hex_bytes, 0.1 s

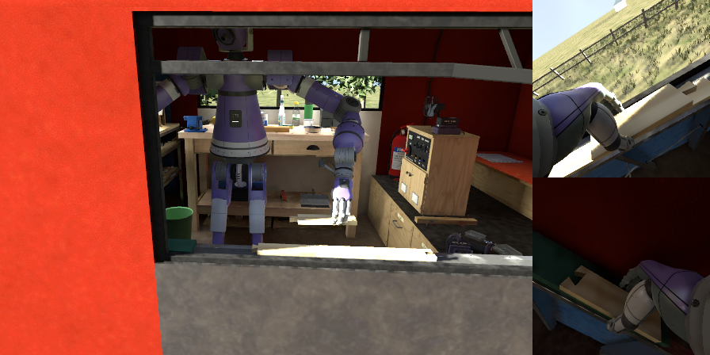R -634 544 1124, 11 99 1, -6 2 -100, 68, tips 15 5 124, 21 89 125, 4 88 125, -12 89 121. L 241 457 1099, -12 99 1, 8 0 100, 50, tips 15 -13 124, 21 -78 126, 4 -78 125, -13 -78 121. Base. Camera 1293, 0 28 96, 100 -1 0

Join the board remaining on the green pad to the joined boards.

8008008008008008004DB80081B8008007EE8008007E58008007E8800800800800800800800A2E800800800800800800800800800800800800800800800
